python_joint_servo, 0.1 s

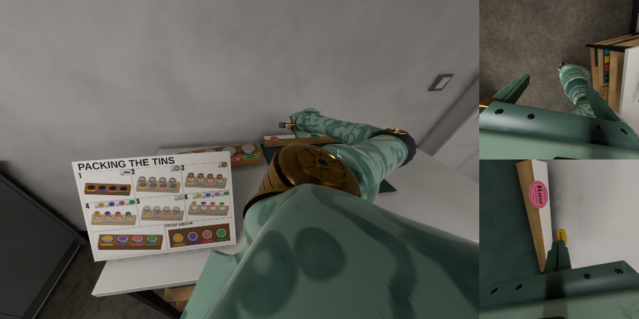R joints 107 134 -108 84 55 -40 -49, 80 -876 141, 22 -77 -59, 46 -45 76, 0. L joints 163 60 -137 119 158 -109 82, 360 309 329, 0 0 -100, 0 -100 0, 110. Torso joints 369. Base. Head -70 39. Camera 84 -80 537, 27 -73 -63, -94 -34 0
right.servo_j([1.870, 2.335, -1.891, 1.467, 0.961, -0.705, -0.857])
right.gripper.move(0.000)
left.servo_j([2.836, 1.039, -2.387, 2.078, 2.750, -1.910, 1.425])
left.gripper.move(0.110)
torso.move(0.369)
base.move(0.000, 0.000, 0.000)
head.move(-1.220, 0.681)

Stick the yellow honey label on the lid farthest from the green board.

right.servo_j([1.876, 2.362, -1.859, 1.713, 0.938, -0.936, -0.641])
head.move(-1.218, 0.681)
